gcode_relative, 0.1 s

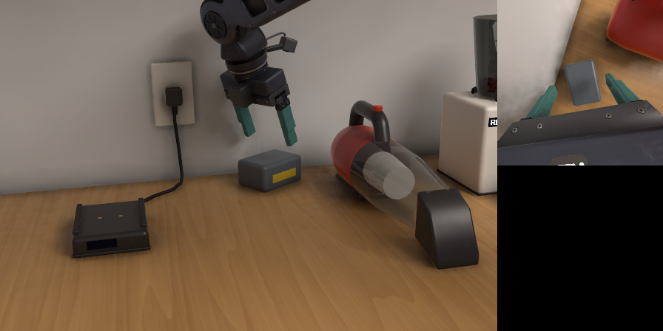R 927 401 93, 18 -29 -94, -85 -53 0, 92. Camera -105 642 366, 94 -18 -30, -20 -98 -3

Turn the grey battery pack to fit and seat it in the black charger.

G91 G1 X0.1 Y-0.1 Z-4.7
